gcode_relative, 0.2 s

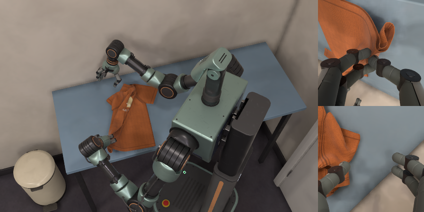R 639 -90 111, 18 19 -97, 97 13 20, 65, tips 0 -42 146, 12 41 147, -12 41 147. L 438 187 89, 10 -57 -81, 61 68 -40, 0, tips 0 4 143, 12 -8 145, -12 1 143. Base. Camera -171 758 1616, 28 -47 -84, -86 -52 1

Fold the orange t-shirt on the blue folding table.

T1 G91 G1 X1.4 Y0.8 Z-1.0 A0.0 B0.0 C0.0 S66.1
T2 G91 G1 X1.4 Y0.8 Z-0.9
M100 (base) -0.4 -0.5 0.0
